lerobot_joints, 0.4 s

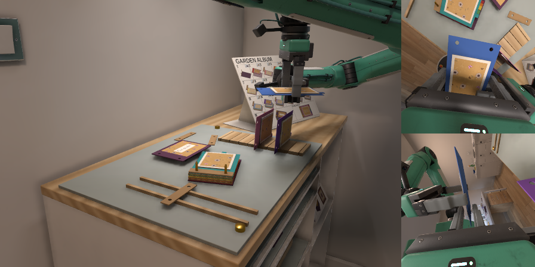R joints 66 28 -81 105 -23 52 4, 401 98 205, -59 81 0, 0 0 -100, 22. L joints 109 45 -96 131 105 -86 -59, 408 150 212, 0 -1 -100, 59 -81 1, 104. Torso joints 639. Base. Camera 94 936 335, 59 -76 -29, -79 -61 0
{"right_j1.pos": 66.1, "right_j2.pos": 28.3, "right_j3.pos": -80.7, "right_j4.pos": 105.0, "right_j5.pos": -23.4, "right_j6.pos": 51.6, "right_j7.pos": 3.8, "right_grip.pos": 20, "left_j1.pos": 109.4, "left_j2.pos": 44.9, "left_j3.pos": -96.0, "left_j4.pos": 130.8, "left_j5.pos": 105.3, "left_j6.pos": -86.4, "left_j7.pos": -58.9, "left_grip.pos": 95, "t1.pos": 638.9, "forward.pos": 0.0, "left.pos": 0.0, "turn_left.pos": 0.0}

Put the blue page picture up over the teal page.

{"right_j1.pos": 66.3, "right_j2.pos": 29.9, "right_j3.pos": -80.1, "right_j4.pos": 104.0, "right_j5.pos": -23.0, "right_j6.pos": 54.5, "right_j7.pos": 3.3, "right_grip.pos": 20, "left_j1.pos": 109.5, "left_j2.pos": 47.8, "left_j3.pos": -96.0, "left_j4.pos": 132.8, "left_j5.pos": 105.3, "left_j6.pos": -86.9, "left_j7.pos": -59.0, "left_grip.pos": 89, "t1.pos": 638.9, "forward.pos": 0.0, "left.pos": -0.2, "turn_left.pos": 0.0}
